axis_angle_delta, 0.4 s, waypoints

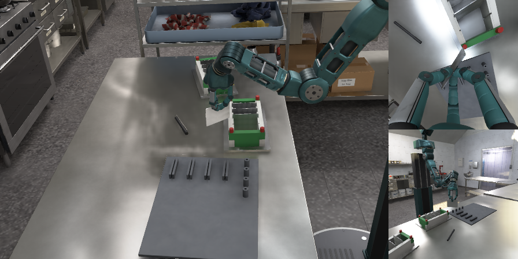R 548 -74 198, 6 -10 -99, -56 82 -11, 0, tips 0 -10 153, 6 3 151, -6 3 152. Base. Camera 490 1200 953, 9 -83 -55, -100 -7 -6

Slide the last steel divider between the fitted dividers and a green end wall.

position: -7.6 -5.8 -1.7; rotation: 0.14 0.08 -0.99 26.3; gripper: 0.1; thumb: 0.0 1.5 -0.8; index: -1.4 -0.8 -0.9; middle: 1.6 -0.9 -1.1
base: 0.0 0.0 0.0
